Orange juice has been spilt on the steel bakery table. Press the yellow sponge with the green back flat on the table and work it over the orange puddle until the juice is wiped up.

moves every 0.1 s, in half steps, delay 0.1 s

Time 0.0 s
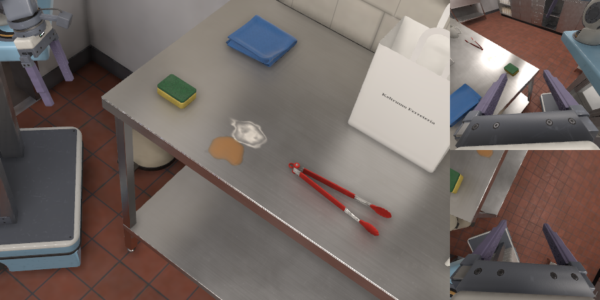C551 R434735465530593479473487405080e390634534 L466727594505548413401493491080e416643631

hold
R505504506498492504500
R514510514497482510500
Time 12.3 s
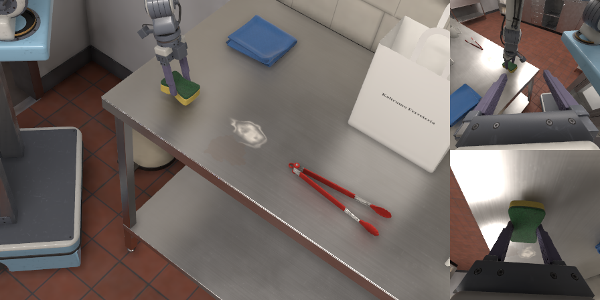C551 R496794531525595481560500580048e457664538 L466727594505548413401493491080e416643631

R492532509
R498520504
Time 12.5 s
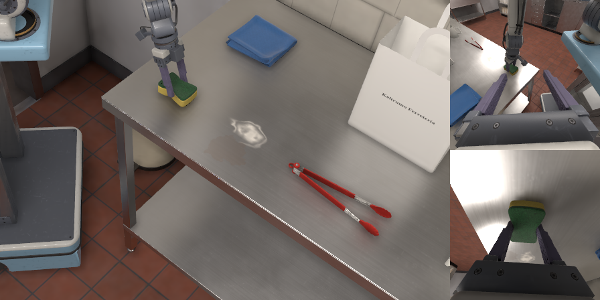C551 R495797532524595481560500580048e458666539 L466727594505548413401493491080e416643631

R498510501
hold
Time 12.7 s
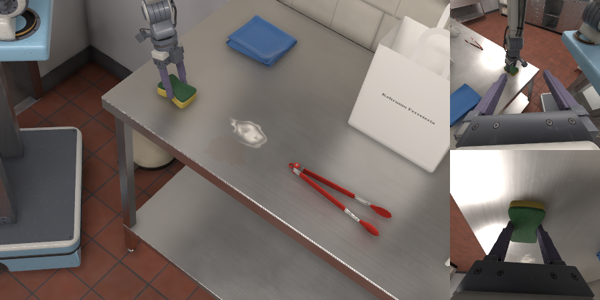C551 R495798532525595481560500580048e459667540 L466727594505548413401493491080e416643631

hold
hold
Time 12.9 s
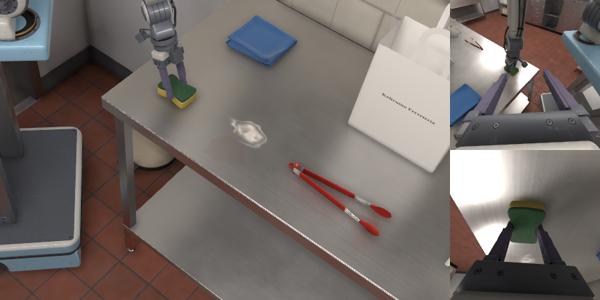C551 R495798532525595481560500580048e459667540 L466727594505548413401493491080e416643631

hold
R500502500500500500533
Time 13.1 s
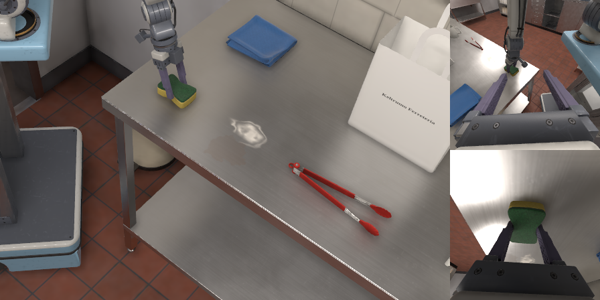C551 R495798532525595481560500580048e459667540 L466727594505548413401493491080e416643631

hold
hold
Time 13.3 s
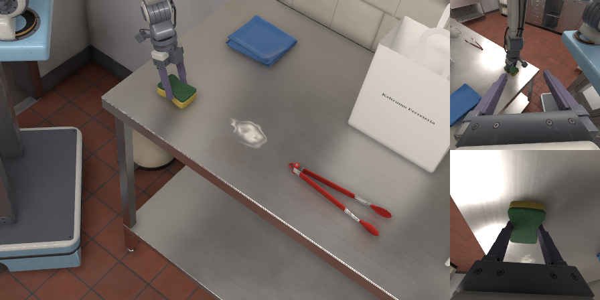C551 R495799532524595481560500580080e459668540 L466727594505548413401493491080e416643631

hold
R500486500
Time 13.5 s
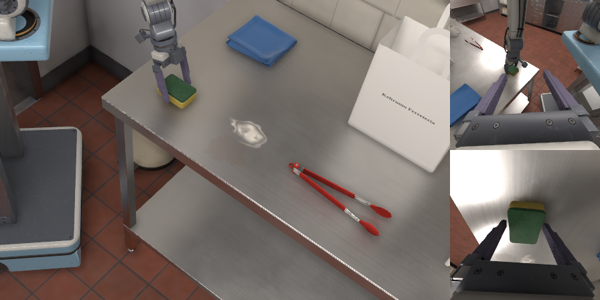C551 R495799532525595481560500580080e459668540 L466727594505548413401493491080e416643631

R500464500
R497434500
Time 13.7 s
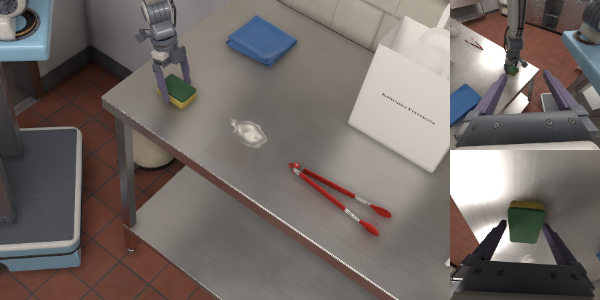C551 R495797532524595481560500580080e458666540 L466727594505548413401493491080e416643631

R494406499
R480390498
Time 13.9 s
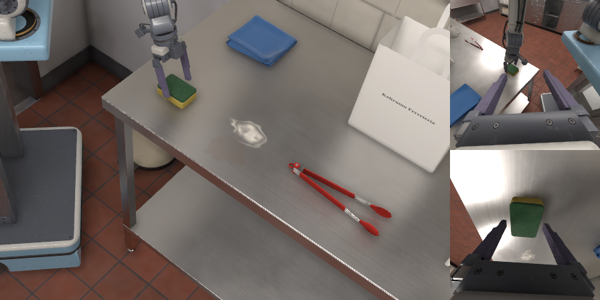C551 R495790532525595481560500580080e454661539 L466727594505548413401493491080e416643631

R459388497
R445400495
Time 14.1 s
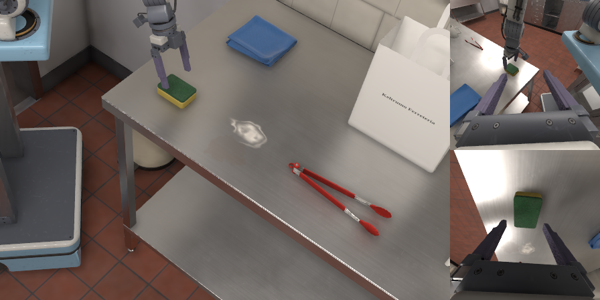C551 R491778532525595481560500580080e446653537 L466727594505548413401493491080e416643631

R441418496
R451442496
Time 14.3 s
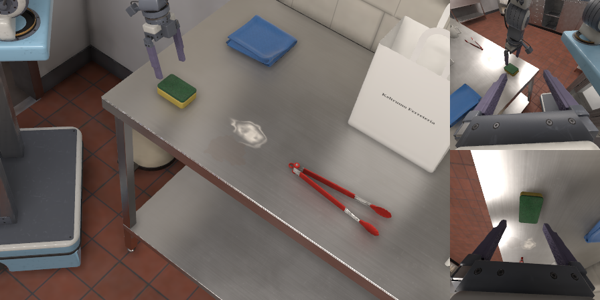C551 R487773532525595481560500580080e438647536 L466727594505548413401493491080e416643631

R470468498
hold
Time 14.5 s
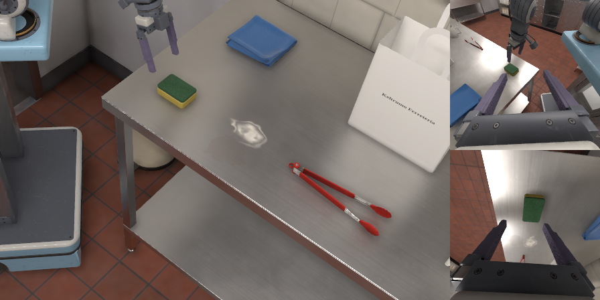C551 R484769531525595481560500580080e433644535 L466727594505548413401493491080e416643631

hold
hold
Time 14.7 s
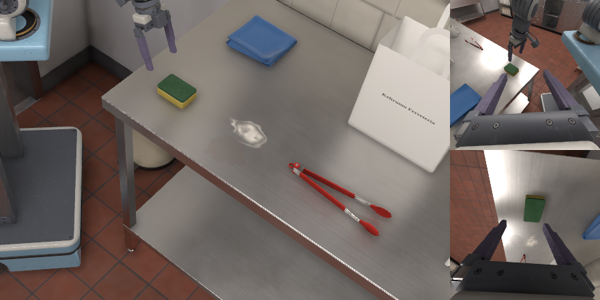C551 R484769531525595481560500580080e433644535 L466727594505548413401493491080e416643631

hold
hold
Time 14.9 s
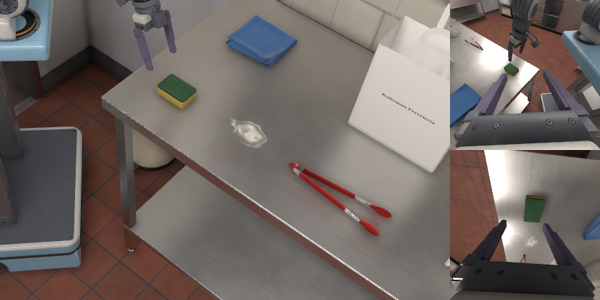C551 R484769531525595481560500580080e433644535 L466727594505548413401493491080e416643631

hold
hold
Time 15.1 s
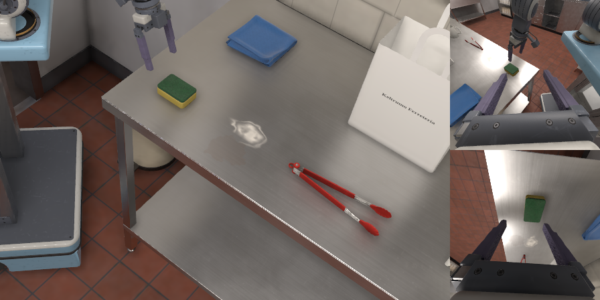C551 R484769531525595481560500580080e433644535 L466727594505548413401493491080e416643631

hold
hold
